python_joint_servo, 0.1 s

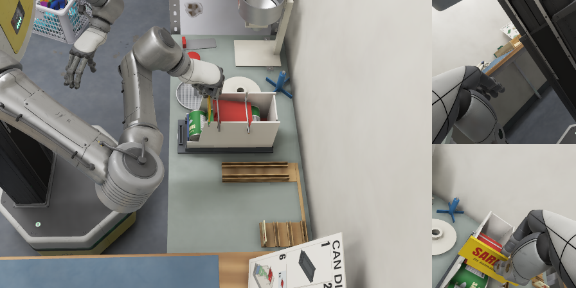R joints 60 45 -87 127 18 -89 104, 563 -85 231, 11 0 -99, 99 -5 11, 0, tips 17 41 134, 18 56 135, 7 49 68, -11 47 60. L joints -12 44 -40 136 83 -68 -72, 173 88 89, -19 -41 -89, 36 82 -45, 104, tips 9 10 133, 25 -112 135, 7 -113 135, -11 -113 131. Torso joints 819. Base. Camera 508 -772 1188, 6 49 -87, 100 -3 5
right.servo_j([1.047, 0.785, -1.511, 2.222, 0.309, -1.560, 1.815])
right.gripper.move(0.000)
right.move_thumb(0.017, 0.041, 0.134)
right.move_index(0.018, 0.056, 0.135)
right.move_middle(0.007, 0.049, 0.068)
right.move_ring(-0.011, 0.047, 0.060)
left.servo_j([-0.203, 0.765, -0.693, 2.366, 1.442, -1.187, -1.250])
left.gripper.move(0.104)
left.move_thumb(0.009, 0.010, 0.133)
left.move_index(0.025, -0.112, 0.135)
left.move_middle(0.007, -0.113, 0.135)
left.move_ring(-0.011, -0.113, 0.131)
torso.move(0.819)
base.move(0.000, 0.000, 0.000)

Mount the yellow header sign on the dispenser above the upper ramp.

right.servo_j([1.042, 0.783, -1.514, 2.216, 0.302, -1.555, 1.815])
right.move_thumb(0.018, 0.054, 0.129)
right.move_index(0.020, 0.043, 0.130)
right.move_ring(-0.011, 0.046, 0.060)
left.move_middle(0.006, -0.113, 0.135)
